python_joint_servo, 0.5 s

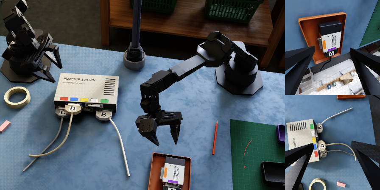R joints 23 -9 92 23 79 119, 368 -251 1040, 12 47 -87, 99 -13 6, 66. L joints 49 47 41 -32 93 33, 505 120 879, 39 35 -85, 16 88 44, 61. Camera 1129 -4 1835, -65 3 -76, -2 100 6
right.servo_j([0.408, -0.158, 1.612, 0.404, 1.377, 2.082])
right.gripper.move(0.066)
left.servo_j([0.857, 0.817, 0.714, -0.555, 1.619, 0.570])
left.gripper.move(0.061)

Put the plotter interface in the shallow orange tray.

left.servo_j([0.852, 0.794, 0.674, -0.527, 1.657, 0.547])
